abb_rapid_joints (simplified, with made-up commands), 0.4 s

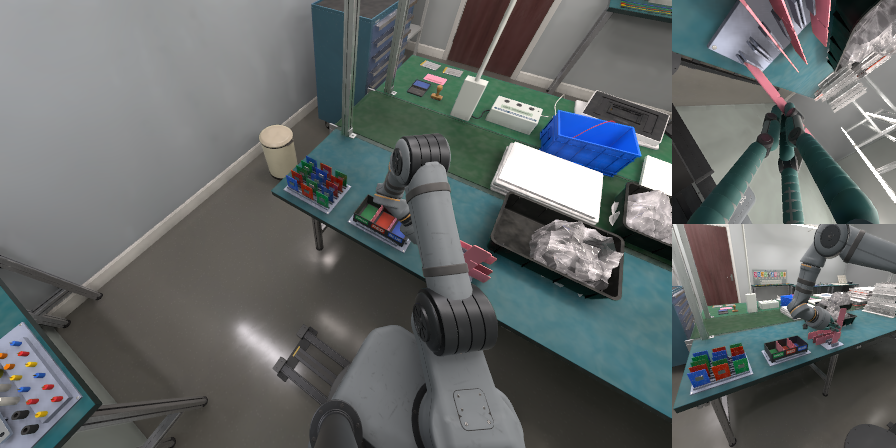R joints -37 -4 62 104 -69 84 145, 457 73 886, 0 -88 -47, 100 0 0, 7. Torso joints 765. Base. Camera -2 208 1584, 45 30 -84, 56 -83 0
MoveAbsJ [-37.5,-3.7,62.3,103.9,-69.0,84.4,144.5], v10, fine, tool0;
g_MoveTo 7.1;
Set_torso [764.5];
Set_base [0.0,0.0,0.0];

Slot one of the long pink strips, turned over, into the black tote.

MoveAbsJ [-35.4,-2.5,40.2,115.7,-59.8,73.5,138.2], v300, fine, tool0;
g_MoveTo 0.0;
